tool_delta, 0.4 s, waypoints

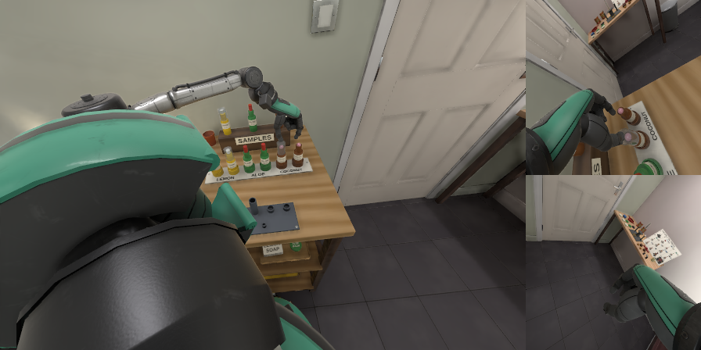R 490 197 -204, 0 100 0, 73 0 69, 10, tips 15 29 125, 15 65 125, 6 43 74, -10 40 66, -21 39 59. L 56 339 507, 0 100 0, -98 0 -20, 22, tips 14 -21 124, 15 -73 126, 7 -44 74, -10 -40 65, -21 -39 59. Base. Head 57 42. Camera 469, -7 71 70, 100 9 0

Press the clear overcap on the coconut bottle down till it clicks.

R501502500500500500499t500500500i500499500m501500499r500499500l500500500 L500502524500499500501t500500500i500500500m500500500r500500500l500500500 B500500500 E496500
